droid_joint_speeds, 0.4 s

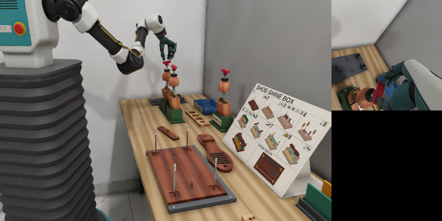R joints 30 29 94 9 -93 29, 533 -454 322, 0 -1 -100, 83 -56 0, 28, tips 15 25 125, 24 68 125, 6 69 125, -10 40 66, -21 39 60. Torso joints 453. Base. Camera -978 -707 536, 93 16 -33, 17 -99 -1

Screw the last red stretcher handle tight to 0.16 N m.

[0.02, 0.55, -0.19, 1.67, 0.32, -1.66, 0.71, 0.000, 0.000, 0.000, 0.000, 0.000, 0.000, 0.000, 0.000, 0.000, 0.000, 0.000, 0.000, 0.000, 0.000, 0.000, 0.000, 0.000, 0.000, 0.000]
